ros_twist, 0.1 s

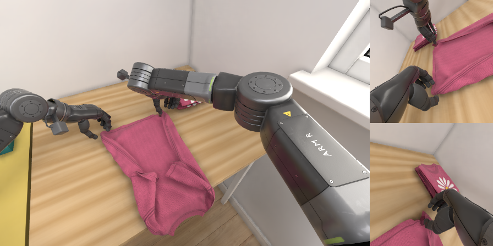R 661 -32 39, 0 0 -100, 78 -63 1, 30, tips 15 24 124, 21 69 125, 4 69 125, -13 69 121, -28 71 109. L 575 198 33, 4 -3 -100, -66 75 -5, 31, tips 15 -24 124, 21 -70 125, 4 -70 125, -12 -70 121, -28 -72 110. Base. Camera 164 -14 480, 67 -15 -73, -18 -98 3

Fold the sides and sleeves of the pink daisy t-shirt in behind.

right_twist: {linear: {x: 0.000, y: 0.000, z: 0.000}, angular: {x: 0.00, y: 0.00, z: 0.00}}
right_gripper: {position: 0.030}
right_thumb: {thumb_x: 0.000, thumb_y: 0.000, thumb_z: 0.000}
right_index: {index_x: 0.000, index_y: 0.000, index_z: 0.000}
right_middle: {middle_x: 0.000, middle_y: 0.000, middle_z: 0.000}
right_ring: {ring_x: 0.000, ring_y: 0.000, ring_z: 0.000}
right_little: {little_x: 0.000, little_y: 0.000, little_z: 0.000}
left_twist: {linear: {x: 0.000, y: 0.000, z: 0.000}, angular: {x: 0.00, y: 0.00, z: 0.00}}
left_gripper: {position: 0.031}
left_thumb: {thumb_x: 0.000, thumb_y: 0.000, thumb_z: 0.000}
left_index: {index_x: 0.000, index_y: 0.000, index_z: 0.000}
left_middle: {middle_x: 0.000, middle_y: 0.000, middle_z: 0.000}
left_ring: {ring_x: 0.000, ring_y: 0.000, ring_z: 0.000}
left_little: {little_x: 0.000, little_y: 0.000, little_z: 0.000}
cmd_vel: {linear: {x: 0.000, y: 0.000}, angular: {z: 0.00}}
